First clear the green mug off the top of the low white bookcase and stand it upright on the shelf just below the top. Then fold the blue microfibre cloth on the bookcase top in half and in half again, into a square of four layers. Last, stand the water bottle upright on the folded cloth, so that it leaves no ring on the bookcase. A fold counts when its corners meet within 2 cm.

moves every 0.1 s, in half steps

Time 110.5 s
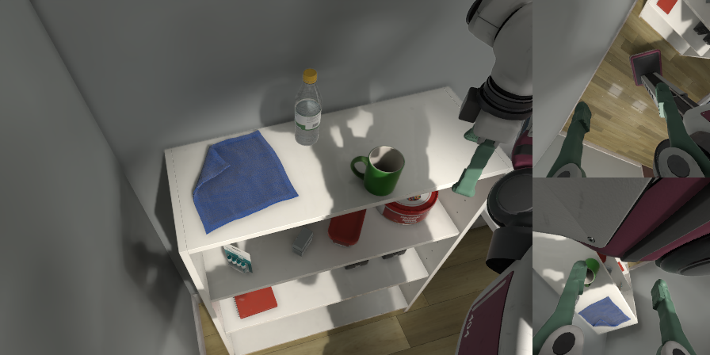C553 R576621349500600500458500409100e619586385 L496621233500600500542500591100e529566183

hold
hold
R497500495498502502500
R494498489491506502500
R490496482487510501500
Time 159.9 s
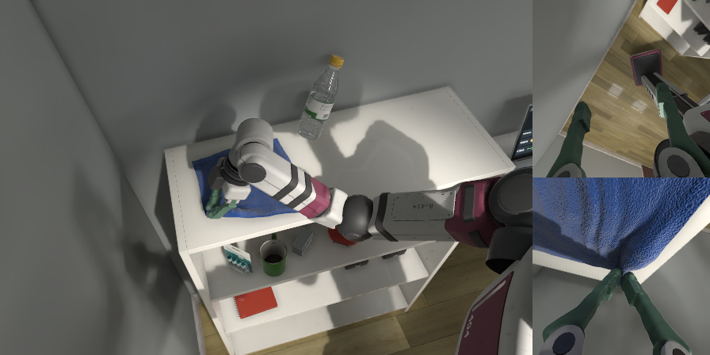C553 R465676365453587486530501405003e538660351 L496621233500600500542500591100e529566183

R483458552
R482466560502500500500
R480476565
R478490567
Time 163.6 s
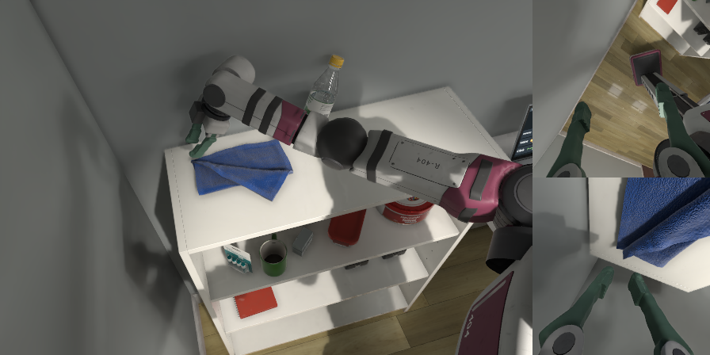C553 R453665401448586495530513406025e528622363 L496621233500600500542500591100e529566183

hold
hold
hold
R507500497498500502503
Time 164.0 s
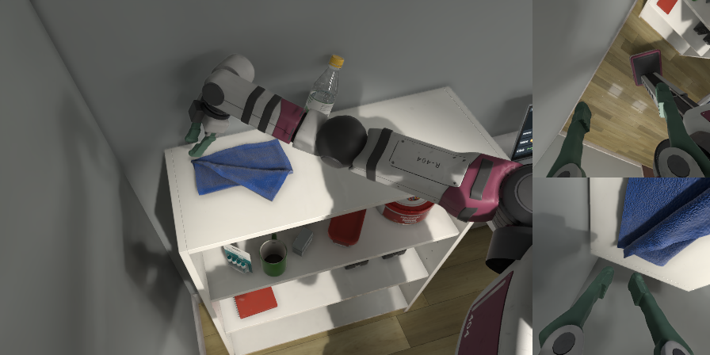C553 R453665401448586495530513406025e528622363 L496621233500600500542500591100e529566183

R518500493494498499505
R533504486492496498500
R547504479490496498505
R563506472488494498500
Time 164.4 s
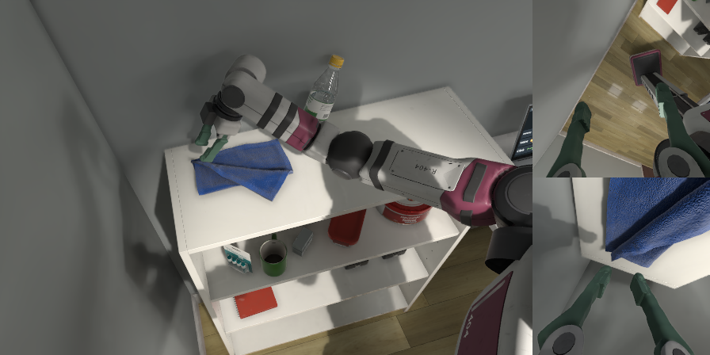C553 R461665397449585489533507406032e535636368 L496621233500600500542500591100e529566183

R575506464488494498500
R584506458490494498500
R585508454493492496500
R581510453495492497500
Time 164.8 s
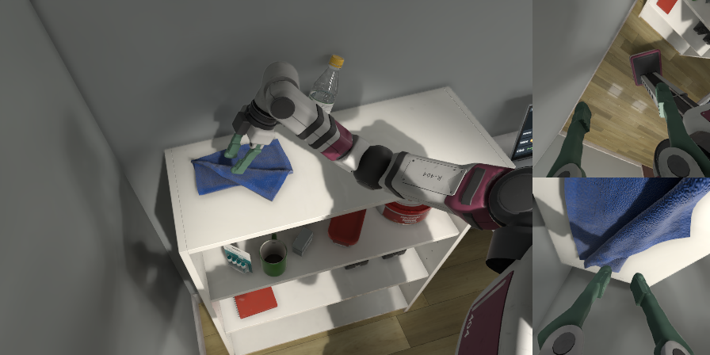C553 R479666388451585482537502407032e549653373 L496621233500600500542500591100e529566183

R575512454495494497500
R563512460497496495500
R552512468499496496500
R535510477
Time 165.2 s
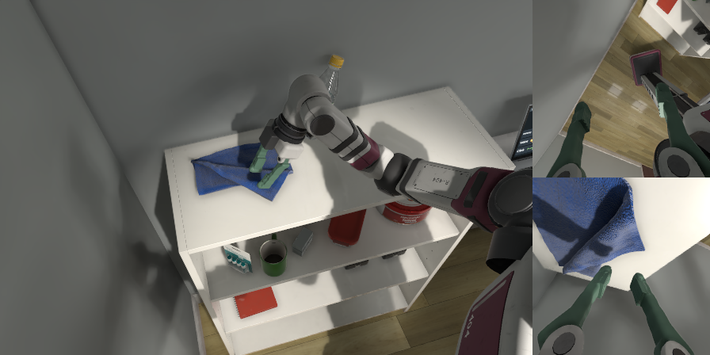C553 R492669380453586481539501408032e561661375 L496621233500600500542500591100e529566183

R521506486
R509502494
hold
hold
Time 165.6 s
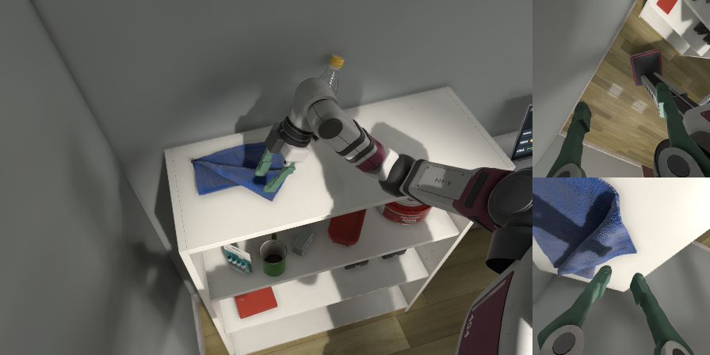C553 R494669379453586480539500408032e564663375 L496621233500600500542500591100e529566183

R500506498
R503512495
R504522491
R504530489
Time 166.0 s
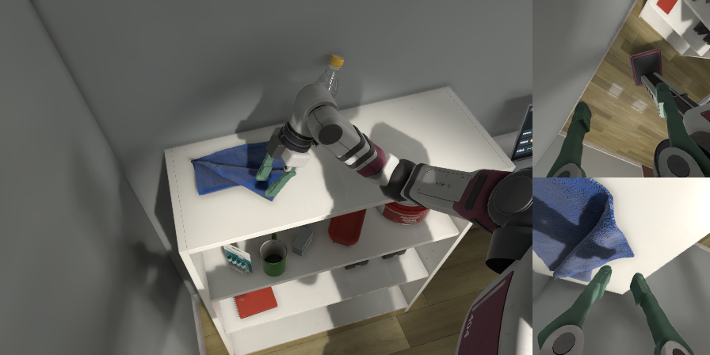C553 R494673377454586480539500408032e565665374 L496621233500600500542500591100e529566183

R505536487
R504536489
R504532493500498498500
R503524496
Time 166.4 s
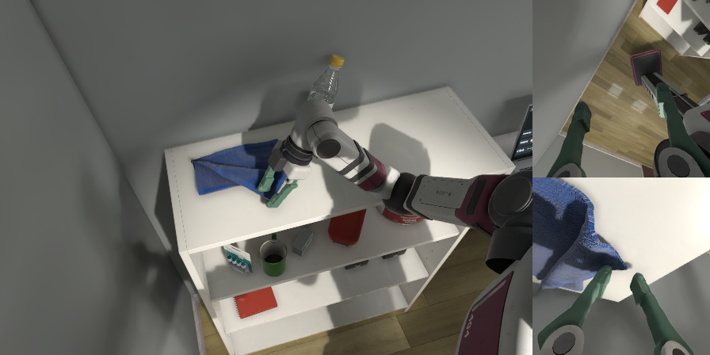C553 R495680375454587480540500408032e566670369 L496621233500600500542500591100e529566183

R502514498
R500508500500502500492
R499504504
R498502508500500500485
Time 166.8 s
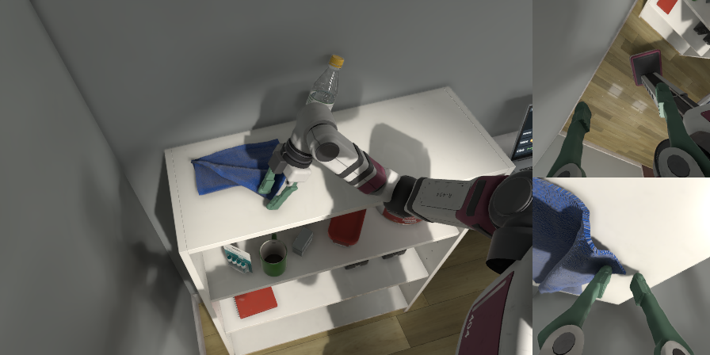C553 R495682375454587480540500408029e567671368 L496621233500600500542500591100e529566183

R496500509
R496500509500500500483
R496500509
R496500507500500500495
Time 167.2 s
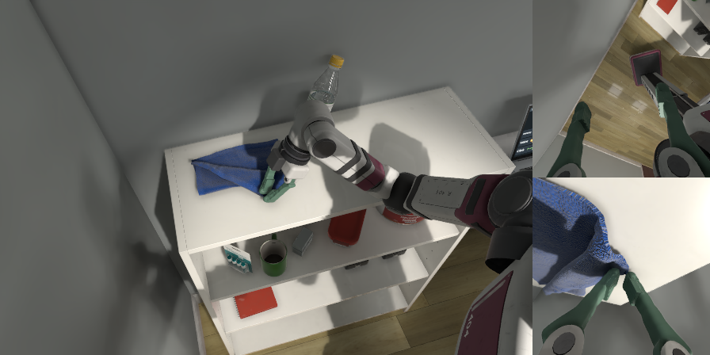C553 R494682377454587480540500408007e566670369 L496621233500600500542500591100e529566183

R496500507
R496500507
hold
hold
hold
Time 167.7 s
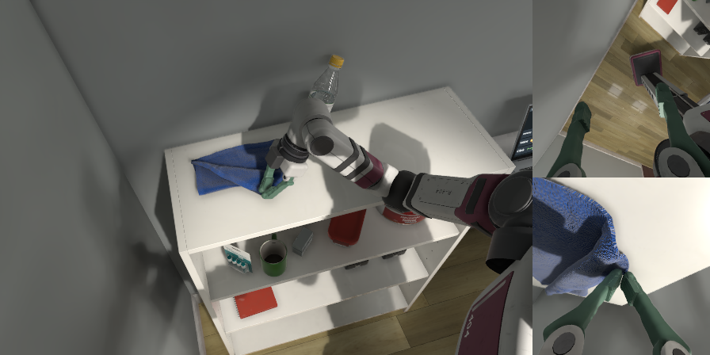C553 R493682379454587480540500408001e566669370 L496621233500600500542500591100e529566183

R502494502500502500500
R501488506498504498500
R500478512499508496500
R500470518499512494500
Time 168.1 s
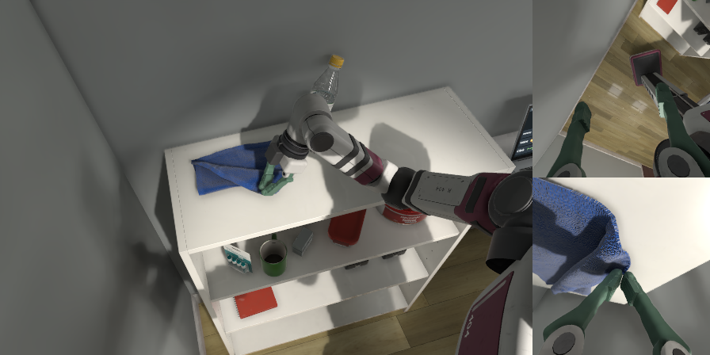C553 R494679380455587481537499407001e565667371 L496621233500600500542500591100e529566183

R501464525497516493500
R502462531497518495500
R503468533499518496500
R502474529498516498500
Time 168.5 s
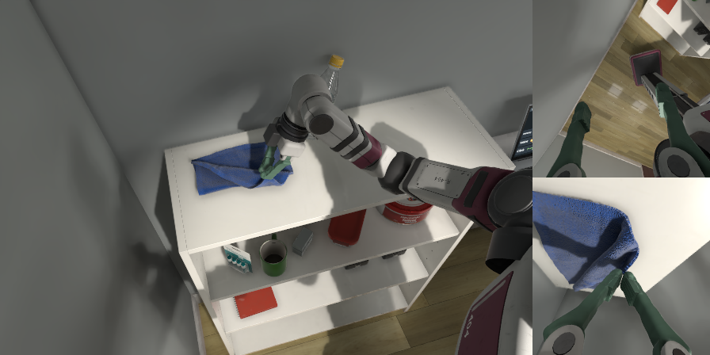C553 R494672386456589485524496403001e564661377 L496621233500600500542500591100e529566183

R501482523498512498500
R501488515500508498500
hold
hold
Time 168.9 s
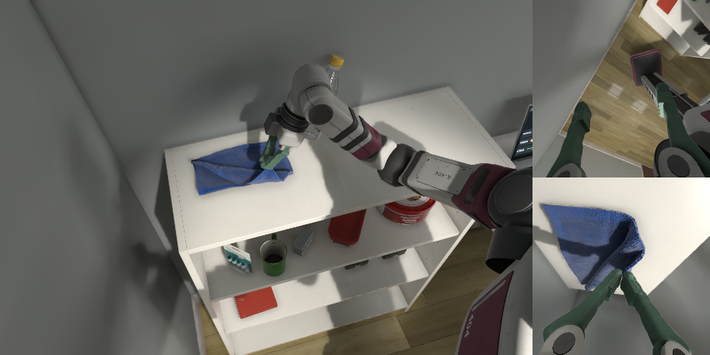C553 R494669390457589488518495402001e563658378 L496621233500600500542500591100e529566183

R500500500
hold
R500500502
R500498508500504500500
R501496516500508498500
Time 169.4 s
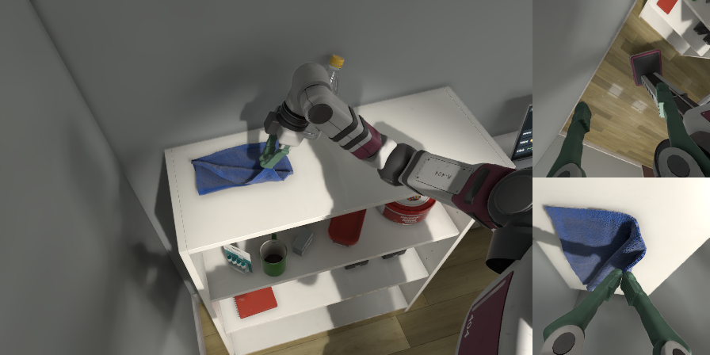C553 R494669391457589489516495401001e563658379 L496621233500600500542500591100e529566183

R502494529501514496500
R501494543501522494500
R503498554502528492500
R502502558502530490500
